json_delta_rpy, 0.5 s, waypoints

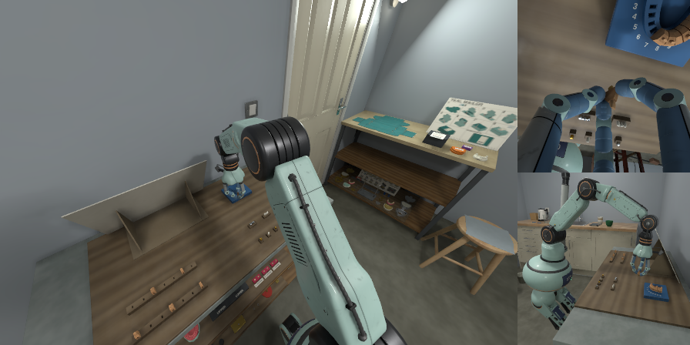R 522 -123 95, -10 -2 -99, -26 -96 4, 11, tips 0 -7 147, 20 12 146, -8 5 147. Base. Camera 40 154 650, 60 -51 -61, -64 -77 0

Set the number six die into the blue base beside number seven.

{"arm": {"position": {"x": 72.1, "y": -29.2, "z": -2.0}, "rotation": {"roll": -1.9, "pitch": 0.7, "yaw": -9.6}, "grip": 0.05, "thumb": {"thumb_x": 0.0, "thumb_y": 1.2, "thumb_z": 0.0}, "index": {"index_x": -1.9, "index_y": -0.7, "index_z": -0.4}, "middle": {"middle_x": 2.7, "middle_y": -1.2, "middle_z": -0.3}}, "base": {"forward": 0.2, "left": -0.2, "turn_left": 0.0}}
